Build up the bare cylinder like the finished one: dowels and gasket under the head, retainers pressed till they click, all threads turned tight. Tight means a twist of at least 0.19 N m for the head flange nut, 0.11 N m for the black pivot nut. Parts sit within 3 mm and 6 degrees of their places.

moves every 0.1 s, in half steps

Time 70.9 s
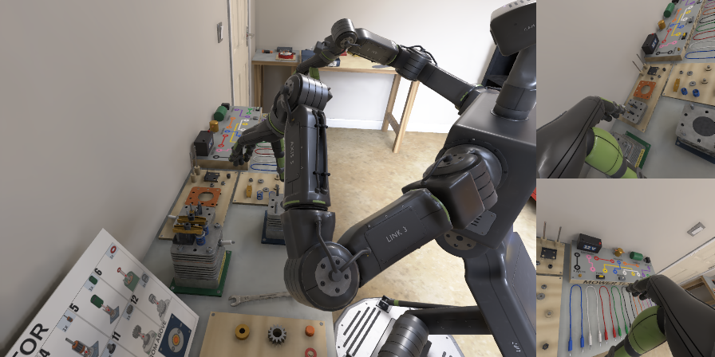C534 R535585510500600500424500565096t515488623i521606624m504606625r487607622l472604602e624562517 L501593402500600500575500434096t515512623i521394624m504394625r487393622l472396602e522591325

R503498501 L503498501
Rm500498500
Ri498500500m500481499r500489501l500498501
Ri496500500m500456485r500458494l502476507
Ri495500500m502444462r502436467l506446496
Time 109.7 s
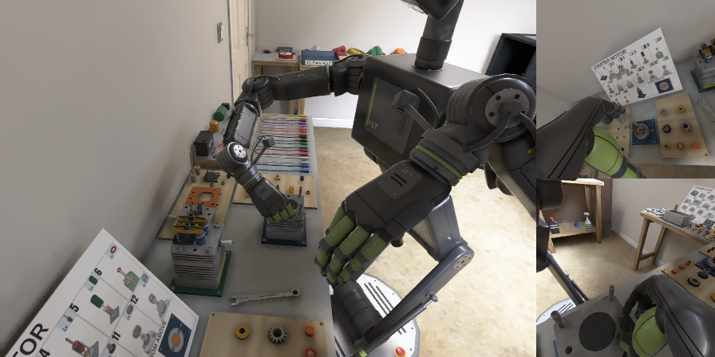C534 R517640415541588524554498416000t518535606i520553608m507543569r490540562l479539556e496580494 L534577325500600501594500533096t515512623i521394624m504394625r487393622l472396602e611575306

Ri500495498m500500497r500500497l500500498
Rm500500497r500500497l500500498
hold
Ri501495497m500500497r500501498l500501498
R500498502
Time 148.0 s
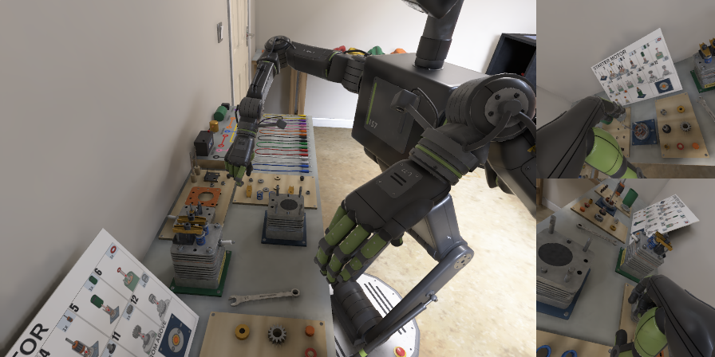C534 R484635447499600497465496406027t516517607i516576608m506544574r490541566l478539559e513559540 L534577325500600501594500533096t515512623i521394624m504394625r487393622l472396602e611575306

R423522528500568500500
R421522526502570500500
R423520526502568502500
R421518526500568502500
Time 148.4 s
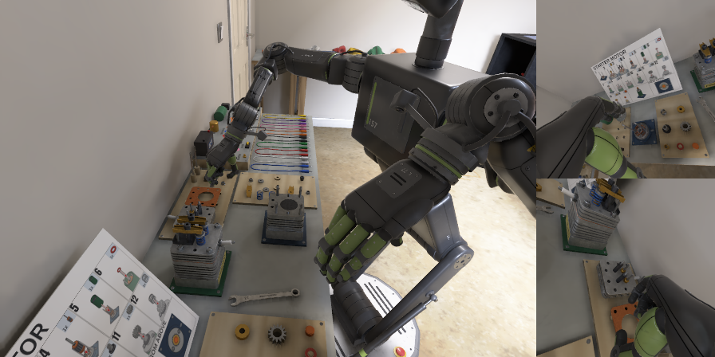C534 R466640453498600498424497436027t516517607i516576608m506544574r490541566l478539559e511565538 L534577326500600501594500533096t515512623i521394624m504394625r487393622l472396602e611575306

R423520526500568502500
R422520524502568502500e470516457
R424520524502568502500e467516448
R428520523500564502500e469518446
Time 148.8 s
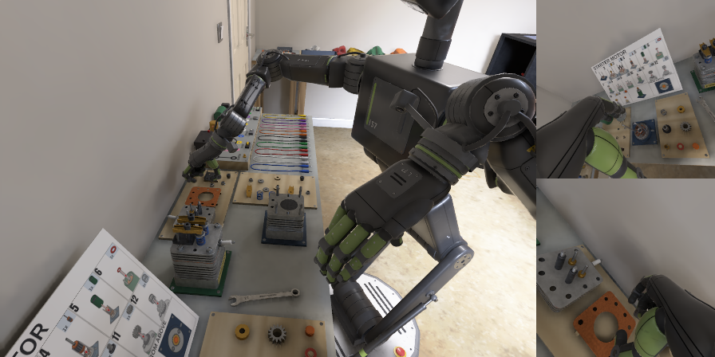C534 R449645459497600500402497481027t516517607i516576608m506544574r490541566l478539559e505569529 L534577326500600501594500533096t515512623i521394624m504394625r487393622l472396602e611575306

R446530519500550500500
R465538513500532500500
R485536506500516500500
R498530502
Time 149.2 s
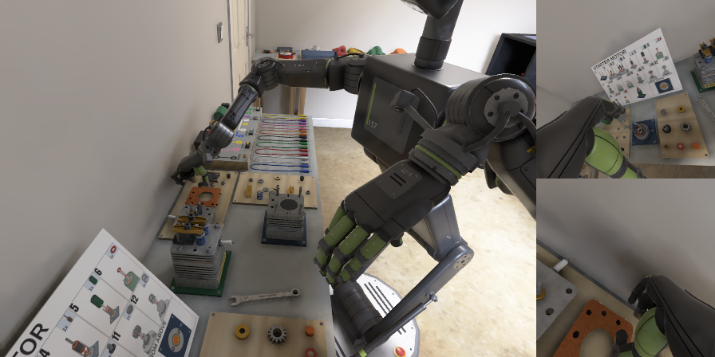C534 R440652461497600500400497508027t516517607i516576608m506544574r490541566l478539559e502573522 L534577325500600501594500533096t515512623i521394624m504394625r487393622l472396602e611575306

R504516501
hold
hold
hold
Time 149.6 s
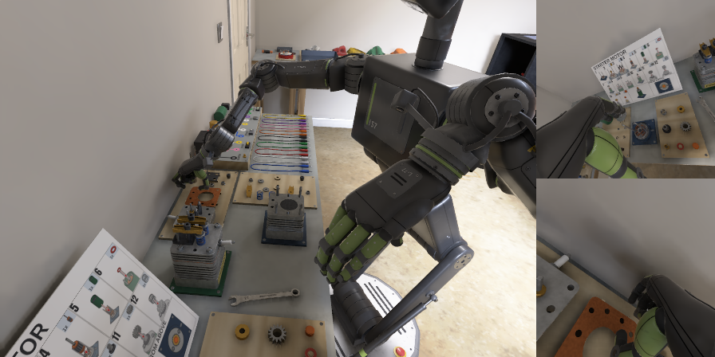C534 R440655461497600500400497508027t516517607i516576608m506544574r490541566l478539559e502575521 L534577325500600501594500533096t515512623i521394624m504394625r487393622l472396602e611575306

R502506498
R503514496500500502500
R505518493
R505518493
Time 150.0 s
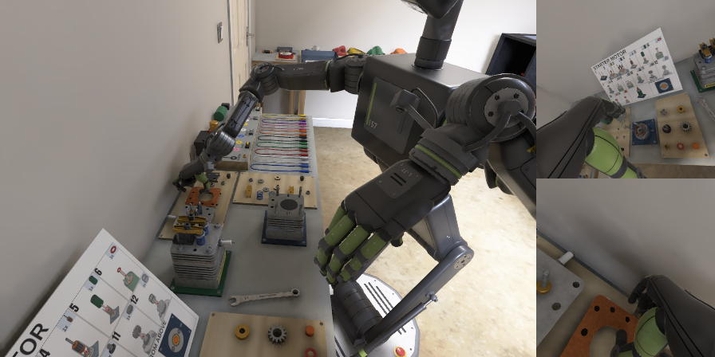C534 R441658460497600500400497508027t516517607i516576608m506544574r490541566l478539559e502576520 L534577325500600501594500533096t515512623i521394624m504394625r487393622l472396602e611575306

R505518495500498500500
R504514499
R502508502
hold
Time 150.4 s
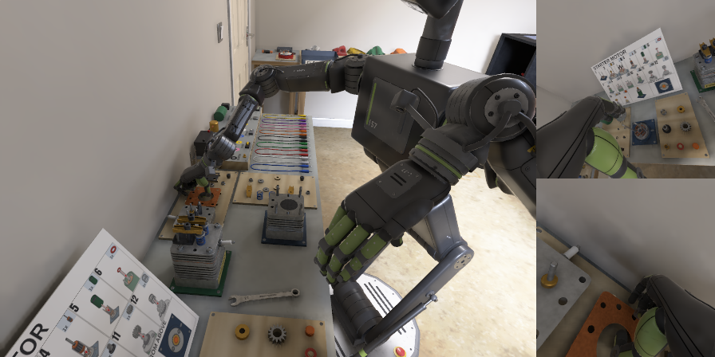C534 R441661460497600500400497507027t516517607i516576608m506544574r490541566l478539559e501578519 L534577325500600501594500533096t515512623i521394624m504394625r487393622l472396602e611575306

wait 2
Rt501505500i501495500
hold
Ri501495500
Rt500502500i500495500
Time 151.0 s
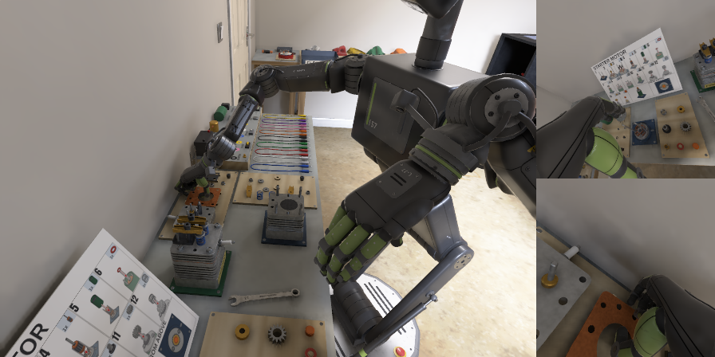C534 R441661460497600500400497507021t517522607i517571608m506544574r490541566l478539559e501578519 L534577325500600501594500533096t515512623i521394624m504394625r487393622l472396602e611575306

Ri500495500
Rt500498500i499500500
Rt500499499i500499499m500500499r500500499
Rt500501499i501498499m500500498r500500498l501500498
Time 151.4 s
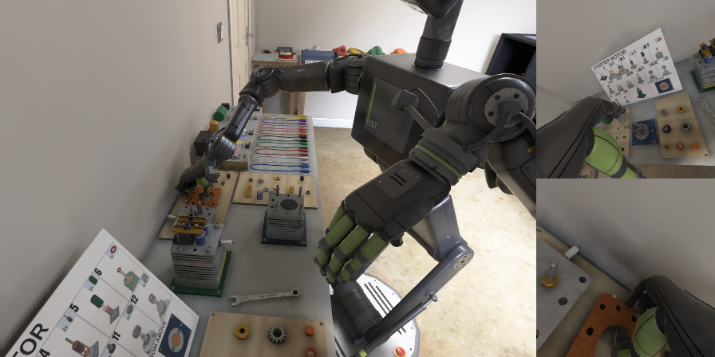C534 R441661460497600500400497507020t517522606i517568607m506544574r490541566l478539559e501578519 L534577325500600501594500533096t515512623i521394624m504394625r487393622l472396602e611575306

Rt500505499i501494499m500500497r500500497
Rm500500497r500500497l501500497
Rm500500497r500500497l500501498
hold
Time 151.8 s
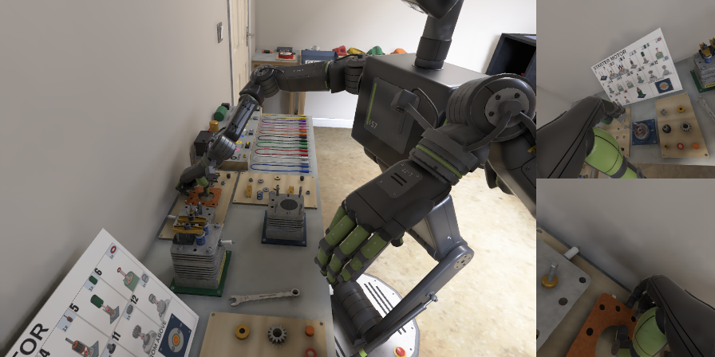C534 R441661460497600500400497507016t517524606i517567608m506544570r490540562l479540556e501578519 L534577325500600501594500533096t515512623i521394624m504394625r487393622l472396602e611575306

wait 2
R500498502
R500496502
R500492502
R502490500
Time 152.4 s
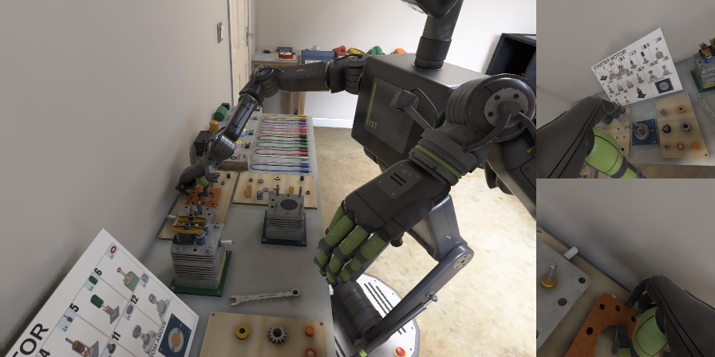C534 R441660460497600500400497507016t517524607i517567608m506544570r490540561l479540556e501578519 L534577325500600501594500533096t515512623i521394624m504394625r487393622l472396602e611575306

R502488500
R500488502
R500488502
R502486502
